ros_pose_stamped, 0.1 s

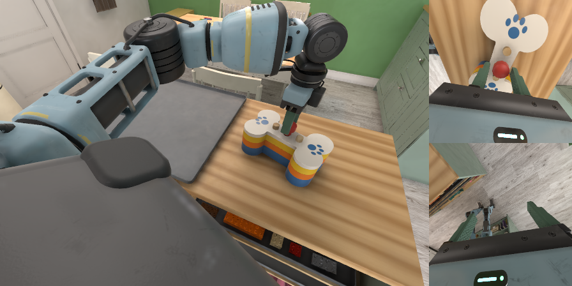R 383 -360 230, 1 0 -100, 0 -100 0, 110. L 574 203 129, -1 0 -100, 99 16 -1, 45. Base. Head 46 46. Camera 156 58 464, 49 50 -72, 72 -70 0
right_pose: {position: {x: 0.3832, y: -0.3599, z: 0.2304}, orientation: {x: -1.000, y: 0.000, z: -0.003, w: 0.001}}
right_gripper: {position: 0.1100}
left_pose: {position: {x: 0.5738, y: 0.2026, z: 0.1285}, orientation: {x: -0.650, y: -0.760, z: 0.003, w: 0.001}}
left_gripper: {position: 0.0450}
base: {forward: 0.0000, left: 0.0000, turn_left: 0.000}
head: {pan: 0.798, tilt: 0.801}

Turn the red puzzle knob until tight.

right_pose: {position: {x: 0.3833, y: -0.3599, z: 0.2304}, orientation: {x: -1.000, y: 0.000, z: -0.003, w: 0.001}}
left_pose: {position: {x: 0.5738, y: 0.2027, z: 0.1275}, orientation: {x: -0.650, y: -0.760, z: 0.003, w: 0.001}}
